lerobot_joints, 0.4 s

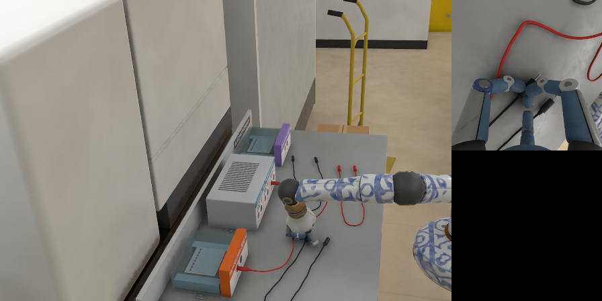R joints -53 66 -65 71 36 83 165, 561 119 3, -14 -36 -92, -97 -14 21, 6, tips 0 -11 132, 6 4 125, -11 9 131. Torso joints 509. Base. Camera 325 1571 1109, 28 -84 -47, -96 -28 -7
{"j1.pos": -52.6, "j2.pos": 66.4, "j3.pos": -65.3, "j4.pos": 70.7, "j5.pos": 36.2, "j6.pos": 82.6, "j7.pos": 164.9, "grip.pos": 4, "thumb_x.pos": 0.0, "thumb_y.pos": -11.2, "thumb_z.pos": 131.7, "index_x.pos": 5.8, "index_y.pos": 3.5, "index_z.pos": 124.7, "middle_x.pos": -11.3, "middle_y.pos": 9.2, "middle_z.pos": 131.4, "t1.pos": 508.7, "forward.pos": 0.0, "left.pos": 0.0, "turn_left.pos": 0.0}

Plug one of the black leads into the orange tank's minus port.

{"j1.pos": -52.6, "j2.pos": 64.0, "j3.pos": -66.5, "j4.pos": 69.3, "j5.pos": 34.4, "j6.pos": 85.7, "j7.pos": 164.7, "grip.pos": 0, "thumb_x.pos": 0.0, "thumb_y.pos": -4.7, "thumb_z.pos": 128.4, "index_x.pos": 6.8, "index_y.pos": 4.5, "index_z.pos": 129.2, "middle_x.pos": -5.3, "middle_y.pos": 3.3, "middle_z.pos": 127.8, "t1.pos": 508.7, "forward.pos": 0.0, "left.pos": 0.0, "turn_left.pos": 0.0}
